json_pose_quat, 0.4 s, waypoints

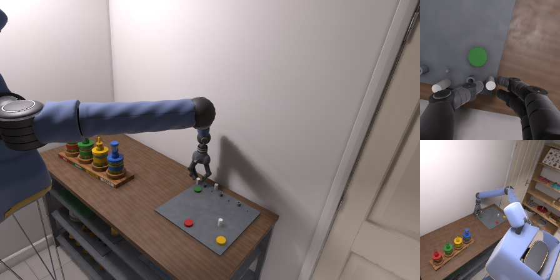R 839 -472 58, -1 2 -100, 1 100 2, 27, tips 0 -25 176, 15 24 178, -15 24 178. Base. Camera -346 -1066 951, 82 38 -44, 46 -88 10
{"arm": {"position": [0.839, -0.472, 0.058], "rotation": [0.004, -0.006, -1.000, -0.010], "gripper": 0.027, "thumb": [0.000, -0.025, 0.176], "index": [0.015, 0.024, 0.178], "middle": [-0.015, 0.024, 0.178]}, "base": [0.000, 0.000, 0.000]}

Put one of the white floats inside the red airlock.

{"arm": {"position": [0.839, -0.472, 0.055], "gripper": 0.013, "thumb": [0.000, -0.019, 0.176], "index": [0.015, 0.015, 0.178], "middle": [-0.015, 0.017, 0.178]}}
